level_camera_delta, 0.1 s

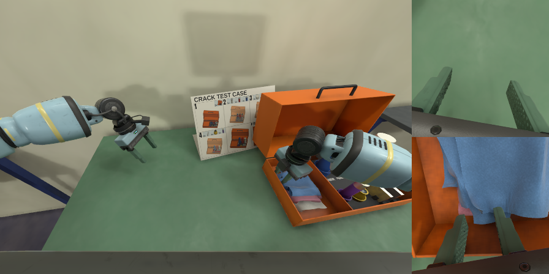R 303 499 289, -1 100 2, 33 2 -94, 34. L -234 434 358, 35 93 -10, -26 -1 -97, 70. Base. Head 0 44. Camera 549, 0 70 72, 100 0 0

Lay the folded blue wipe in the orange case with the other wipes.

R500512500500500500500 L500500500 B500500500 E500500
